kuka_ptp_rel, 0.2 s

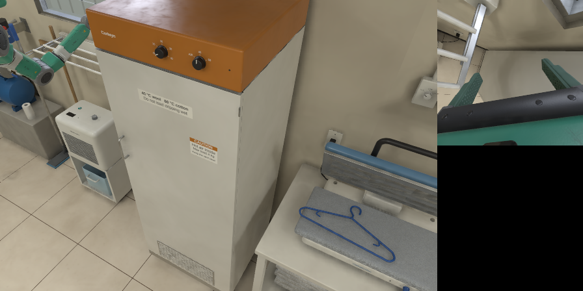R joints -36 37 41 90 -44 -85 -54, 623 -18 381, 44 -39 -81, 49 -65 58, 110. Torso joints 481. Base. Camera -565 -1276 1232, 64 36 -68, 50 -87 0

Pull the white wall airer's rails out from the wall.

PTP_REL {A1 -3.03, A2 -8.86, A3 -7.92, A4 5.37, A5 6.87, A6 1.66, A7 -2.25}
SET_torso({t1 1.2})
